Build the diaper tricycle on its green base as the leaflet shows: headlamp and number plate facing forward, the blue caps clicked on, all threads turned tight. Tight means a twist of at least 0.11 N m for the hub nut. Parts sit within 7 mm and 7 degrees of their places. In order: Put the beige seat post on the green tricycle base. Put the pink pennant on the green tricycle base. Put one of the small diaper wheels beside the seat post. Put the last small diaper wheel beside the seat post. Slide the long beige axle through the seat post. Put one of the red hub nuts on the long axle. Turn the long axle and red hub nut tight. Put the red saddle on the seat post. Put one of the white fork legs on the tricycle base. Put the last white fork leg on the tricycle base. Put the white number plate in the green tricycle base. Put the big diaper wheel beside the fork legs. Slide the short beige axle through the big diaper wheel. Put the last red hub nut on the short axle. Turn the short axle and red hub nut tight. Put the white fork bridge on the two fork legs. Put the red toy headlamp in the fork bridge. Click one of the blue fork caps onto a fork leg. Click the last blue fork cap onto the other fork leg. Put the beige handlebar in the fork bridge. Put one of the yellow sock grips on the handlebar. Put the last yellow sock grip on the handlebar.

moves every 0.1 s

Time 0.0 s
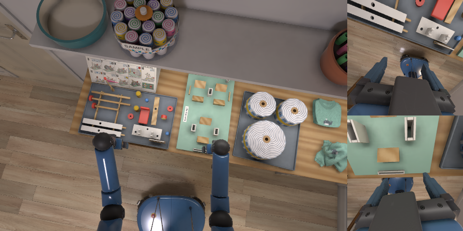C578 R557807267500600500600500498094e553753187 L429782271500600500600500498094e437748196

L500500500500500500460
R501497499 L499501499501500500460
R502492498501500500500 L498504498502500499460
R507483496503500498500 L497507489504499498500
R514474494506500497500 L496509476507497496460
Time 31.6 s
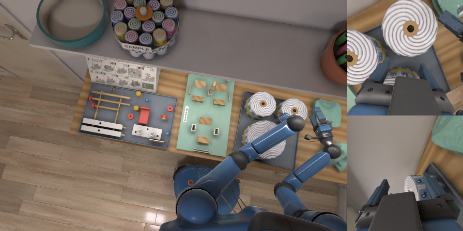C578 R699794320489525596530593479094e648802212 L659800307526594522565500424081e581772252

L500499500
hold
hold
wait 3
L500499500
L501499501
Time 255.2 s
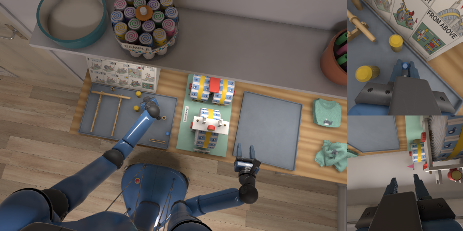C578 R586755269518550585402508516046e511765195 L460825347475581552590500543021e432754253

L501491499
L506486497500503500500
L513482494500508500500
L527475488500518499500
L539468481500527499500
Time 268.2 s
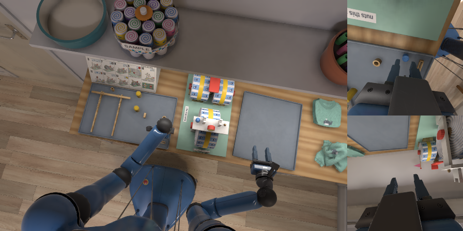C578 R604755266517550585402507516046e529765192 L492817294501600500482500402029e441762232

L502516499
L502521499500500501500
L501521500
L500515500
L500508500500500500471
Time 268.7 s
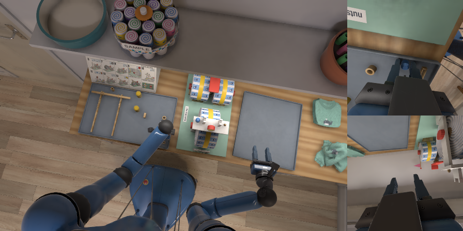C578 R604755266517550585402507516046e529765192 L493826294500600500482500402029e442762233

hold
hold
hold
hold
hold
hold
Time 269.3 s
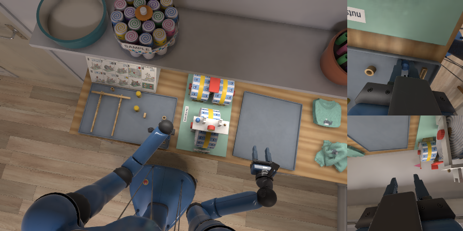C578 R604755266517550585402507516046e529765192 L493827294500600500482500402020e442762233

hold
hold
L499496500
L499491500
L500486503
L501481508
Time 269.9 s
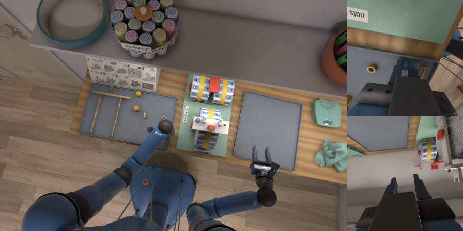C578 R604755266517550585402507516046e529765192 L493823294500600500482500402020e442762233

L503472518
L505463528500499499500
L508456536501499499500
L511453539503500499500
L516451538504499499500
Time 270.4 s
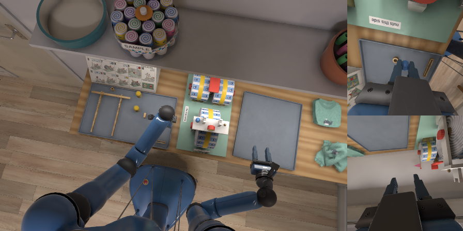C578 R604755266518550585402507516046e529765192 L496803310501600502482502402020e448756245

L521449534505498498500
L527449527506498498500
L534449519508498497500
L541452509508498496500
L546456500508498496500
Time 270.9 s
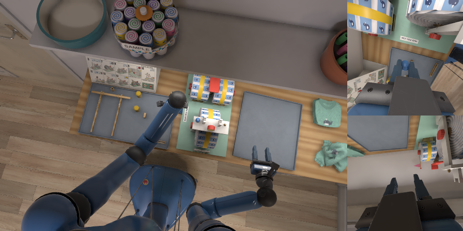C578 R604755267518550585402507516046e529765192 L512775323506599514487515402020e461746257

L549460493507498497500
L552464488505498498500
L553468485503499499500
L554470483
L555471483498501500500
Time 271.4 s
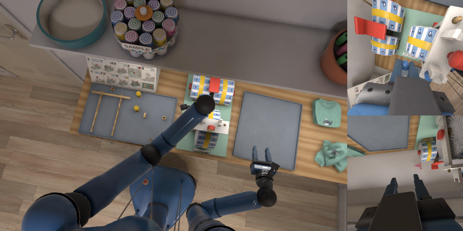C578 R604755266518550585402507516046e529765192 L541756317508597523490523403020e480732258

L554473483495501502500
L546478483492502503500
L538483484491503503500
L530490482491502503500
L519499476491502503500
